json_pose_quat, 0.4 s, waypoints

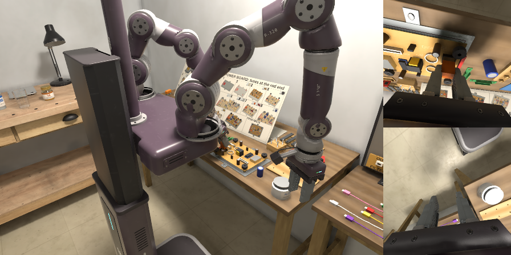R 237 -421 155, -2 1 -100, 30 95 0, 38. L 372 34 61, 48 0 -88, 0 100 0, 25. Base. Camera -324 -693 678, 51 72 -47, 80 -60 -5
{"right": {"position": [0.237, -0.421, 0.155], "rotation": [0.012, -0.154, -0.988, -0.002], "gripper": 0.038}, "left": {"position": [0.372, 0.034, 0.061], "rotation": [0.245, 0.000, 0.969, 0.001], "gripper": 0.025}, "base": [0.000, 0.000, 0.000]}

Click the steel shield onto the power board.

{"right": {"rotation": [0.012, -0.152, -0.988, -0.002]}, "left": {"position": [0.371, 0.035, 0.052], "gripper": 0.000}}
